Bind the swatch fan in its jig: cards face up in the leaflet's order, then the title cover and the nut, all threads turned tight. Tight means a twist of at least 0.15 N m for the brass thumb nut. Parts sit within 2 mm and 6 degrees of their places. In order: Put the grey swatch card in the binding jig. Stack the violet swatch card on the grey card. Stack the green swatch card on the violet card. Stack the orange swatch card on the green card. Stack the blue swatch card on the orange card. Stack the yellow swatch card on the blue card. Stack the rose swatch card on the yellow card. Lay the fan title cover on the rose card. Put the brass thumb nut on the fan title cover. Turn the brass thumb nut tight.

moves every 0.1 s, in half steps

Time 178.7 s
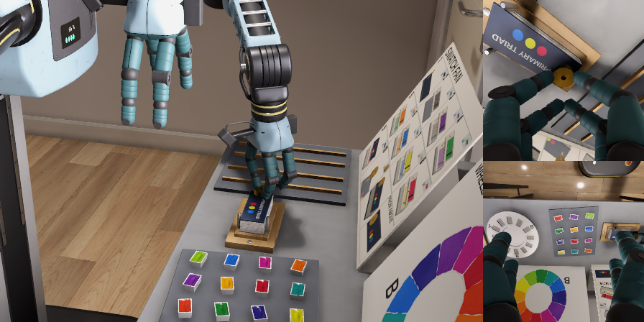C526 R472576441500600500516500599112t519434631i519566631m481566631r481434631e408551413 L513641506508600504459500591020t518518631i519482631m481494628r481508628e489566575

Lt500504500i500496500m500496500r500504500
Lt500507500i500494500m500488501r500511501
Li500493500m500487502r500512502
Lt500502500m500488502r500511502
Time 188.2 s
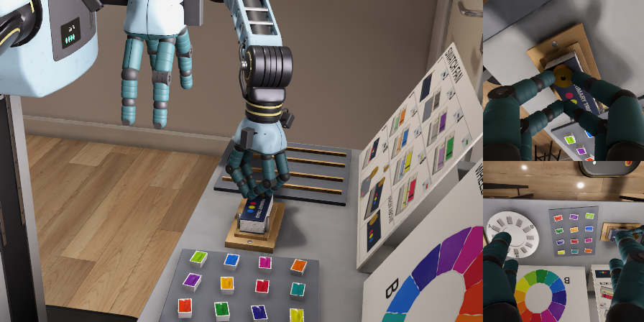C526 R472576441500600500516500599112t519434631i519566631m481566631r481434631e408551414 L506641501495600494577500437016t519516629i519484630m481495626r481505626e488562574

L494500506499536501500
L497500506500524500500
L497500506500514500500
hold
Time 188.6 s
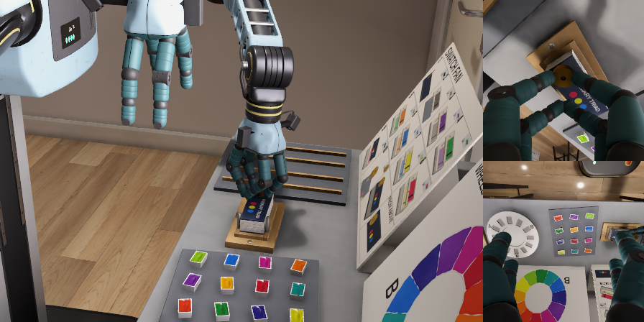C526 R472576441500600500516500599112t519434631i519566631m481566631r481434631e408551414 L506641501494600495568500427016t519516629i519484630m481495626r481505626e489563574

hold
hold
L497498506499526499500i501544465
L494498509499552499500i501544466
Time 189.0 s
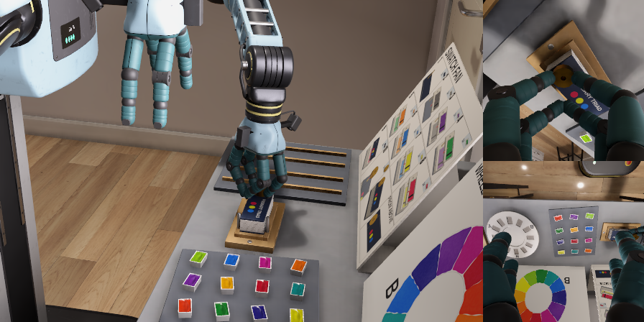C526 R472576441500600500516500599112t519434631i519566631m481566631r481434631e408551414 L506641501493600495563500422016t519516629i519484630m481495626r481505626e489563575

L493498510499564501500i501544465
L493498510499560501500i501544465
L496498507500540500500i501544465
Li501544465
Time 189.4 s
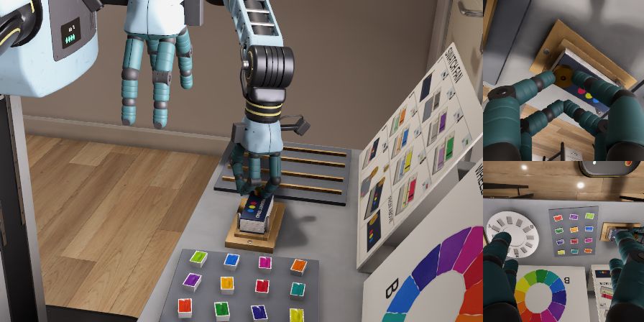C526 R473576441500600500516500599112t519434631i519566631m481566631r481434631e408551414 L505641502492600497537500407016t519516629i519484630m481495626r481505626e489564575

Li501544465
Li501544465
Li501544465
Li502544465
L499498504500512500500i502544465
L496498507500532500500i502544465
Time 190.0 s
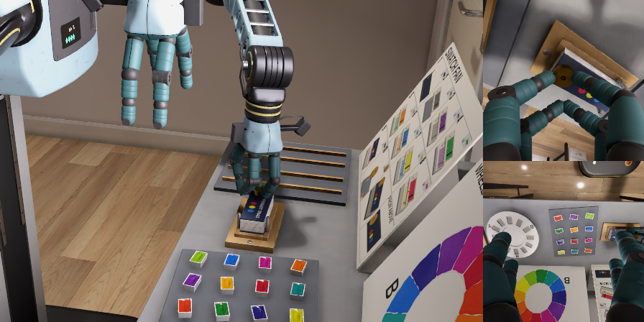C526 R472576441500600500516500599112t519434631i519566631m481566631r481434631e408551414 L505641503492600497534500406016t519516629i519484630m481495626r481505626e489564575

L496498510500546500500i502544465
L496500510500550500500i502544465
L497500509497540500500i502544465
Li502544465
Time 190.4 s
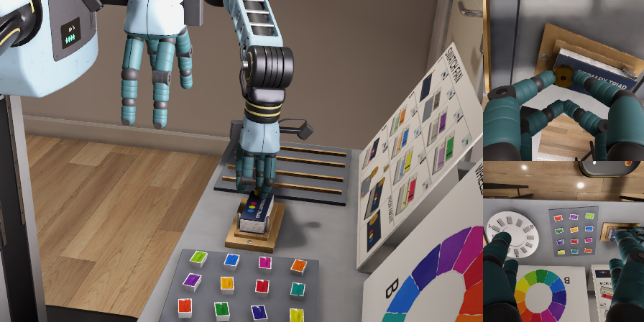C526 R472576441500600500516500599112t519434631i519566631m481566631r481434631e408551414 L505641504491600500510500401016t519516629i519484630m481495626r481505626e489565575

Li502544465
L497498503500504500500i502544465
Li502544465
Li502544465
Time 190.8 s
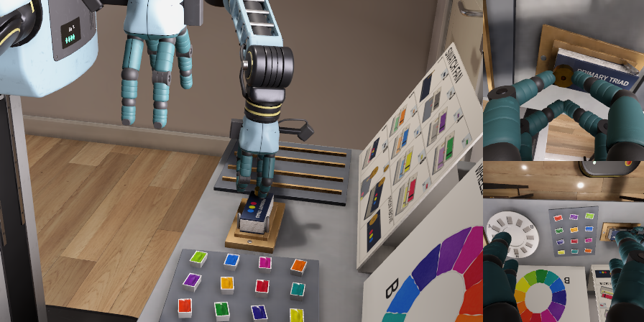C526 R472576441500600500516500599112t519434631i519566631m481566631r481434631e408551414 L505641504491600500505500400016t519516629i519484630m481495626r481505626e489565575

L497498503500502500500i502544465
L499498504500516500500i502544464
L499498507500530500500i502544464
L499500507500536500500i502544464
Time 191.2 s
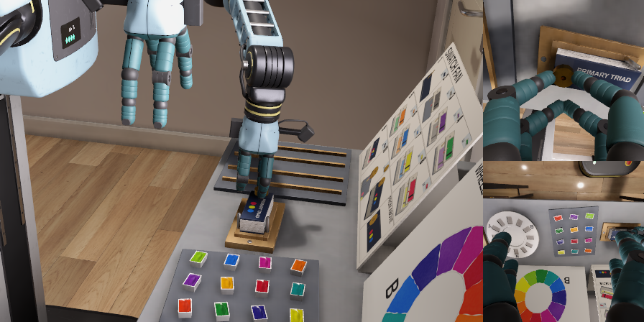C526 R472576441500600500516500599112t519434631i519566631m481566631r481434631e408551414 L505641504491600501496500400016t519516629i519484630m481495626r481505626e489565575

L499498507500534500500i502544464
L500498506499524499500i502544464
L499498504i502544464
Li502544464
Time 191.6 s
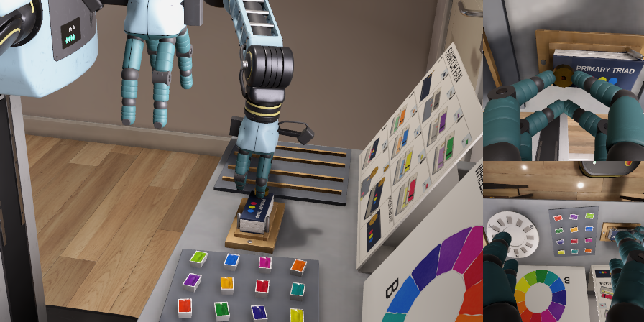C526 R472576441500600500516500599112t519434631i519566631m481566631r481434631e408551414 L505641505491600501483500401016t519516629i519484630m481495626r481505626e489565575

L499498501500502500500i502544464
Li502544464
Li502544464
Li502544464
L499498504500510500500i502544464
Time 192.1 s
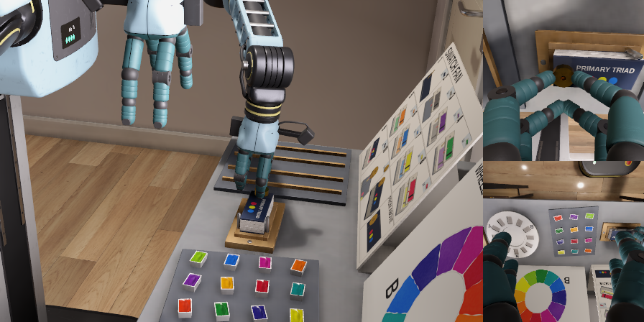C526 R472576441500600500516500599112t519434631i519566631m481566631r481434631e408551414 L505641505491600502483500401016t519516629i519484630m481495626r481505626e489565575

L499498507500528500500i502544464
L500498508499540499500i502544464
L500498508499542499500i502544464
L499498507500532500500i502544464
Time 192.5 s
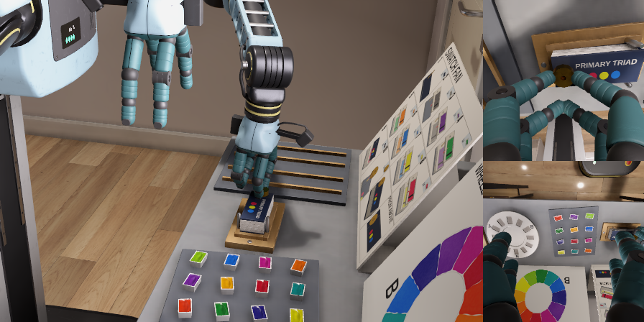C526 R472576441500600500516500599112t519434631i519566631m481566631r481434631e408551414 L505641506492600503466500406016t519516629i519484630m481495626r481505626e489565575

L499498504500520500500i502544464
Li502544464
Li502544464
Li502544464
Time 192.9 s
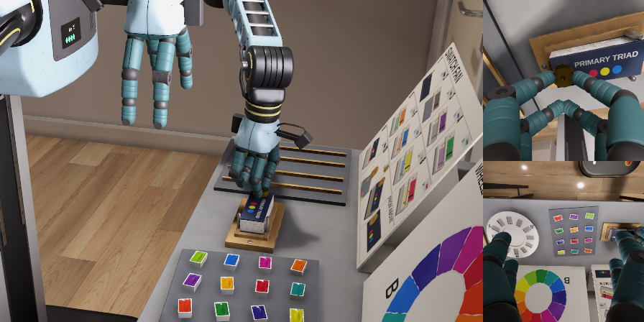C526 R472576441500600500516500599112t519434631i519566631m481566631r481434631e408551414 L505641506492600504458500409016t519516629i519484630m481495626r481505626e489566575

Li502544464
Li502544464
Li502544464
L499498504500514500500i503544464
L502498507499536501500i503544464
L503498508499552501500i503544464
L504498510500556500500i503544464
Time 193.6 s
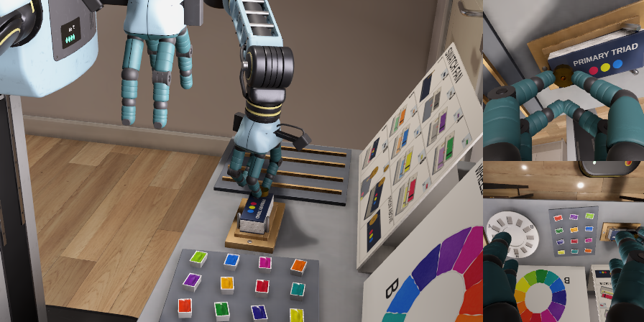C526 R472576441500600500516500599112t519434631i519566631m481566631r481434631e408551414 L505641507492600505446500416016t519516629i519484630m481495626r481505626e489566575

L503500508499546499500i503544464
Li503544464
Li503544464
Li503544464
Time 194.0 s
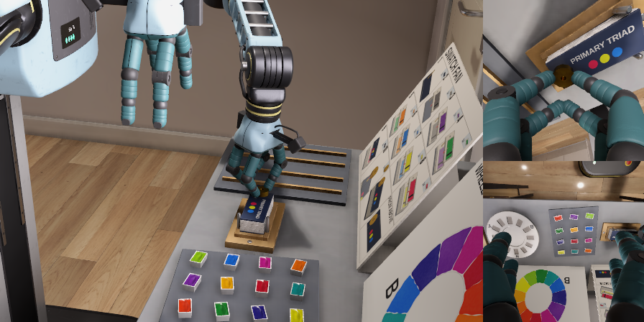C526 R472576441500600500516500599112t519434631i519566631m481566631r481434631e408551414 L506641507494600506430500428016t519516629i519484630m481495626r481505626e489566575

L497498503500502500500i503544464
Li503544464
L497498503500504500500t499473486i503544464
L501498504500520500500i503544464
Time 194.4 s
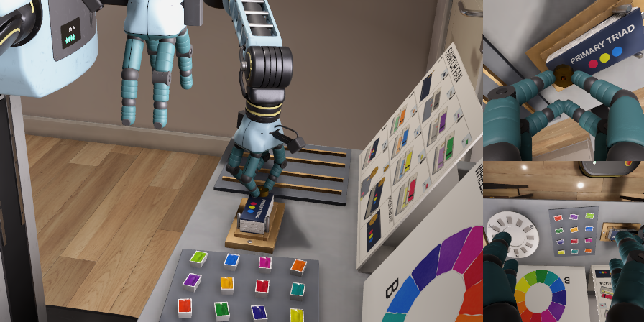C526 R472576441500600500516500599112t519434631i519566631m481566631r481434631e408551414 L506641507494600506430500429016t519516629i519484630m481495626r481505626e489566575

L503498506500536500500i503544464
L503498506500534500500i503544464
Li503544464
Li503544464
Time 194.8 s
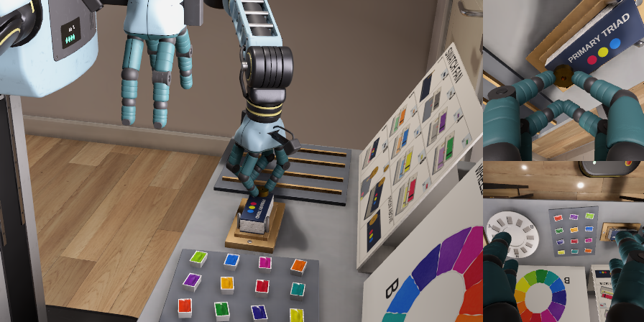C526 R472576441500600500516500599112t519434631i519566631m481566631r481434631e408551414 L507641508495600507420500441016t519516629i519484630m481495626r481505626e489566575

Li503544464
Li503544464
Li503544464
L499498504500512500500i503544464
L501498504500530500500i503544464e498494493
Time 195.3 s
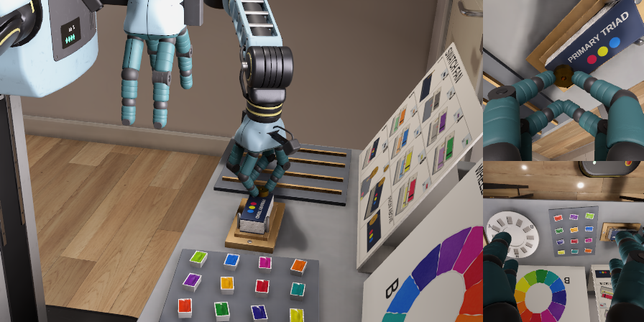C526 R472576441500600500516500599112t519434631i519566631m481566631r481434631e408551414 L507641508495600507418500442016t519516629i519484630m481495626r481505626e489566575

L501498504500538500500i503544464
L501498504i503544464
Li503544464
Li503544464
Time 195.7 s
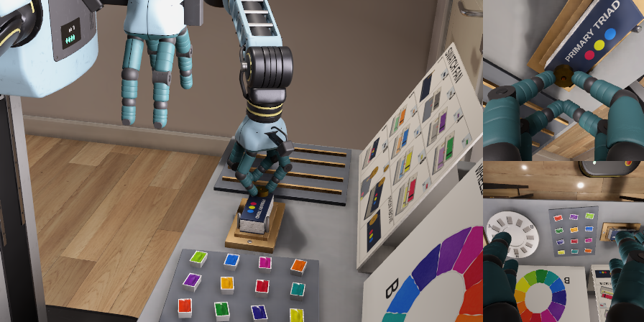C526 R472576441500600500516500599112t519434631i519566631m481566631r481434631e408551414 L507641508496600508410500456016t519516629i519484630m481495626r481505626e489565575

Li503544464
Li503544464
L499498501499506501500i503544464
L500498503499522501500i503544464
L501498504499536499500i503544464
